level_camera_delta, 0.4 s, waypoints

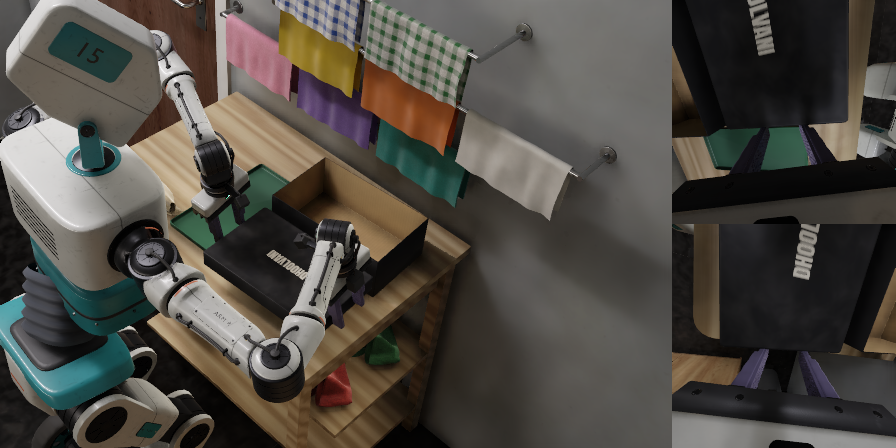R 121 1394 1178, 17 98 14, 62 -21 76, 55. L -145 1394 1397, 10 98 19, -63 21 -75, 55. Base. Camera 1480, 5 70 72, 100 -7 0

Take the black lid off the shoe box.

R496545502500500501499 L503544496499500499499 B500500500
